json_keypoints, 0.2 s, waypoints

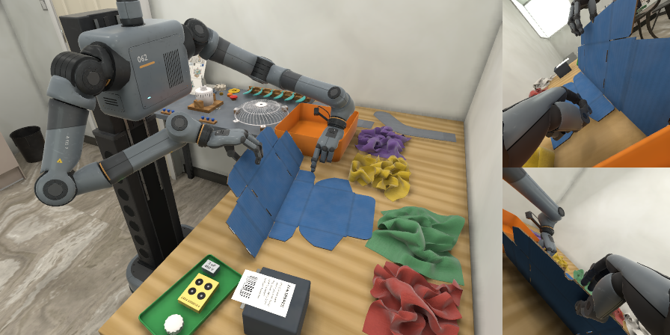R 443 -31 162, 47 21 -86, 78 35 51, 29, tips 17 24 123, 26 69 125, 6 69 124, -15 70 121. L 580 219 33, -8 -14 -99, -5 99 -14, 0, tips 35 -77 95, 27 -89 126, 6 -40 65, -13 -38 59. Base. Camera 827 -690 639, -42 72 -55, 88 48 -4
{"right": {"points": [387.0, -56.7, 264.9, 424.2, -39.9, 149.5, 462.4, -22.6, 174.6], "thumb": [16.8, 24.0, 123.4], "index": [25.6, 69.5, 124.5], "middle": [5.6, 69.2, 124.4], "ring": [-14.6, 69.9, 120.9]}, "left": {"points": [589.1, 236.1, 151.7, 579.4, 229.0, 31.9, 580.3, 209.3, 34.6], "thumb": [35.3, -76.8, 95.2], "index": [27.4, -89.5, 126.1], "middle": [5.6, -40.2, 64.6], "ring": [-13.0, -37.5, 59.3]}, "base": [0.0, 0.0, 0.000]}

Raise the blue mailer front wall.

{"right": {"points": [384.0, -56.6, 263.7, 421.4, -39.8, 148.3, 459.5, -22.6, 173.5], "thumb": [16.7, 24.3, 123.3], "index": [25.5, 69.7, 124.6], "middle": [5.6, 69.4, 124.5], "ring": [-15.0, 70.3, 120.9]}, "left": {"points": [566.6, 274.2, 180.8, 563.6, 266.9, 60.6, 565.4, 247.2, 63.5], "thumb": [35.3, -77.4, 94.6], "index": [29.4, -104.5, 122.1], "middle": [5.6, -40.2, 64.5], "ring": [-13.0, -37.5, 59.2]}}
